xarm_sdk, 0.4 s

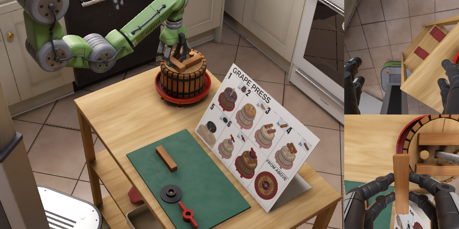R 448 -428 230, -1 0 -100, 88 -47 -1, 18, tips 18 -16 146, 18 17 146, -18 17 146, -18 -17 146. L 619 -55 283, 0 0 -100, 0 -100 0, 126, tips 18 74 147, 18 -74 147, -18 -74 147, -18 74 147. Base. Camera -827 -943 1328, 66 27 -71, 38 -92 1
right.set_servo_cartesian([448.0, -427.8, 229.7, -179.3, 0.4, 62.1])
right.set_gripper_position(120)
right.move_thumb(18.5, -16.5, 146.0)
right.move_index(18.4, 17.3, 146.2)
right.move_middle(-18.4, 17.1, 146.2)
right.move_ring(-18.4, -16.7, 146.0)
left.set_servo_cartesian([619.4, -54.6, 283.4, -179.9, 0.0, 0.1])
left.set_gripper_position(850)
left.move_thumb(18.4, 74.0, 146.6)
left.move_index(18.4, -74.1, 146.5)
left.move_middle(-18.4, -74.1, 146.5)
left.move_ring(-18.4, 74.1, 146.5)
base.move(0.0, 0.0, 0.0)

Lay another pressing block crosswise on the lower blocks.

right.set_servo_cartesian([523.6, -417.8, 263.9, -179.9, 0.5, 60.2])
right.set_gripper_position(21)
right.move_thumb(18.5, 2.2, 137.1)
right.move_index(18.4, -11.8, 132.2)
right.move_middle(-18.4, -11.6, 132.5)
right.move_ring(-18.4, 11.9, 132.0)
left.set_servo_cartesian([619.6, -54.6, 282.4, -179.9, 0.1, 0.0])
base.move(0.1, -0.1, 0.0)
